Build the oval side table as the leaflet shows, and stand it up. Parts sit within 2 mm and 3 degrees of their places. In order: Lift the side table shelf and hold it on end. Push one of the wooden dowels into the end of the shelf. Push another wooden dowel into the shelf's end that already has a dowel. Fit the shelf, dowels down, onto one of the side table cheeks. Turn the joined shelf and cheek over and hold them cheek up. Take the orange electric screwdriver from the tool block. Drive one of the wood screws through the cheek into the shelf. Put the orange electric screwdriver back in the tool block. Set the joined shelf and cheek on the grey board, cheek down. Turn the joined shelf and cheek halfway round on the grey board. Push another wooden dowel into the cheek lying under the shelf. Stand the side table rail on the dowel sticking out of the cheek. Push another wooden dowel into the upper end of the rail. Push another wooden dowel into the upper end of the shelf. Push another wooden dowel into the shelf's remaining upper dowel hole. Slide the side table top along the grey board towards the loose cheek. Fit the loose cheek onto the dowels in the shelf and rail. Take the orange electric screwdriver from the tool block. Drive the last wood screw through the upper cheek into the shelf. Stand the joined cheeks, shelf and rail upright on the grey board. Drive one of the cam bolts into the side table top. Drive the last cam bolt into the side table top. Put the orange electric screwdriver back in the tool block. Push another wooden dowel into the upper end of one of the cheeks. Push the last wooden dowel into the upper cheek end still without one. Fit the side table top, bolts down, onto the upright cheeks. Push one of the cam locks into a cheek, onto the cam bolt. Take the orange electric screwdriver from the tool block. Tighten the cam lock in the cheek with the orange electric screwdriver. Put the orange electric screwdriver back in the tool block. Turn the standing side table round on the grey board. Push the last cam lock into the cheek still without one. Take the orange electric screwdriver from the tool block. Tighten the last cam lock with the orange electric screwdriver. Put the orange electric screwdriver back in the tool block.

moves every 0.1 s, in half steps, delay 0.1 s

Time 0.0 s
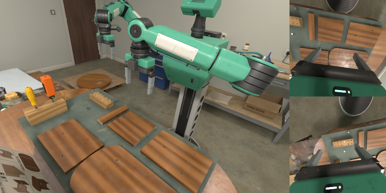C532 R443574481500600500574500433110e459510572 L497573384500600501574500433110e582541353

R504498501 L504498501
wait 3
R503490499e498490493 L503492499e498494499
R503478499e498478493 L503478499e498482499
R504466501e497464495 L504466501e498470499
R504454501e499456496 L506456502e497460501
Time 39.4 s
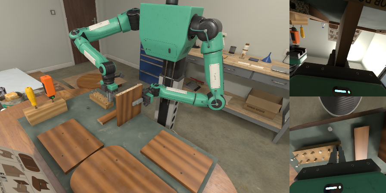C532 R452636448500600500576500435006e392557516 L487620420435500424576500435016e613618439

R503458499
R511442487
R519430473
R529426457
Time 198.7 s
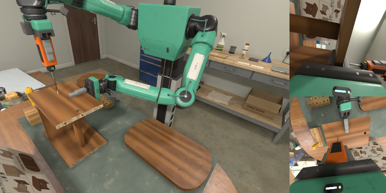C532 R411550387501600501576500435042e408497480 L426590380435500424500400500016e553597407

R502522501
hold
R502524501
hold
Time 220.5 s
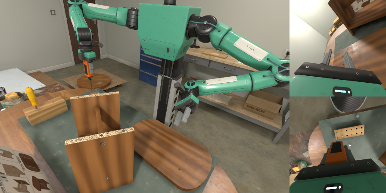C532 R418597466500600501576501435042e383516548 L543606369460529413458578546040e649555399

hold
R501492503
R501488503
R501484503
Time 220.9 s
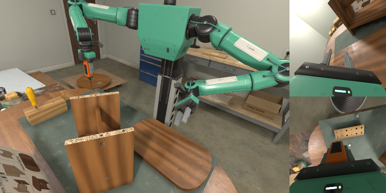C532 R418596466500600501576500435042e383515548 L543606368460529413458578546040e649555399

R501480503
R501468503
R501456503
R501440503
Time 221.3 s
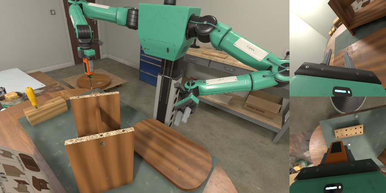C532 R418591466500600501576500435042e383513550 L543606369460529413458578546040e649555399

R501430503e505474506
R501438503e505472504
R502454501 Le495498494
R502474501
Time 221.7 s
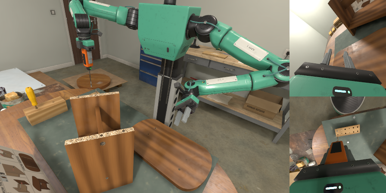C532 R418577466500600501576500435042e384509552 L543606369460529413458578546040e649555399

hold
hold
hold
B500501500
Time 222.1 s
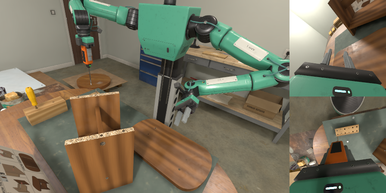C532 R418576466500600501576500435042e384508552 L543606368460529413458578546040e649555398

B500508506
B499521516
L507502498500500500500 B498536527
B497548535
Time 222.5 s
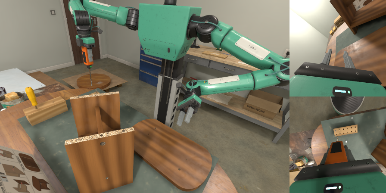C532 R423577460501600500578499437042e390508540 L551605366463529412457579544040e661555399

B497555540
B497557541
B497554540
B497547535
